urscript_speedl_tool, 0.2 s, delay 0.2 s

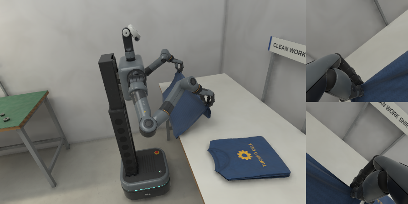R 284 644 1014, 13 99 4, 98 -13 17, 0, tips 17 37 125, 24 52 125, 6 54 126, -13 48 121. L 184 642 1607, 13 99 2, -98 14 -16, 0, tips 16 -36 125, 24 -52 125, 6 -52 127, -13 -47 121. Base. Camera 1655, -5 51 86, 99 11 0

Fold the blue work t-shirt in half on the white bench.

speedl(in_tool([-0.033, -0.011, -0.091, -0.05, 0.01, 0.03]), a=5) # right
rq_move(255) # right
set_thumb([0.000, 0.000, 0.000]) # right
set_index([0.000, 0.000, 0.000]) # right
set_middle([0.000, 0.000, 0.000]) # right
set_ring([0.000, 0.000, 0.000]) # right
speedl(in_tool([0.033, -0.021, -0.086, 0.07, 0.01, 0.06]), a=5) # left
rq_move(255) # left
set_thumb([0.000, 0.000, 0.000]) # left
set_index([0.000, 0.000, 0.000]) # left
set_middle([0.000, 0.000, 0.000]) # left
set_ring([0.000, 0.000, 0.000]) # left
set_base([0.000, 0.000, 0.00])
